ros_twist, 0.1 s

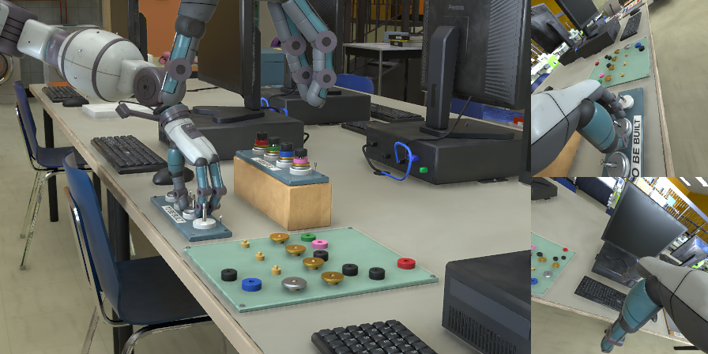R 585 -420 342, 0 0 -100, 100 0 0, 119, tips 21 -14 152, 30 130 154, 6 130 155. L 604 275 30, 0 1 -100, -62 78 1, 33, tips 21 -30 153, 34 -84 155, 9 -84 155. Base. Camera 459 -1159 428, 19 95 -23, 98 -20 1

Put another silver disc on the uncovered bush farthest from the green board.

right_twist: {linear: {x: 0.000, y: 0.000, z: 0.000}, angular: {x: 0.00, y: 0.00, z: 0.00}}
right_gripper: {position: 0.119}
right_thumb: {thumb_x: 0.000, thumb_y: 0.000, thumb_z: 0.000}
right_index: {index_x: 0.000, index_y: 0.000, index_z: 0.000}
right_middle: {middle_x: 0.000, middle_y: 0.000, middle_z: 0.000}
left_twist: {linear: {x: -0.001, y: 0.000, z: 0.060}, angular: {x: 0.00, y: 0.00, z: 0.00}}
left_gripper: {position: 0.036}
left_thumb: {thumb_x: -0.001, thumb_y: 0.018, thumb_z: 0.003}
left_index: {index_x: 0.001, index_y: -0.016, index_z: 0.001}
left_middle: {middle_x: 0.000, middle_y: -0.013, middle_z: 0.002}
cmd_vel: {linear: {x: 0.000, y: 0.000}, angular: {z: 0.00}}
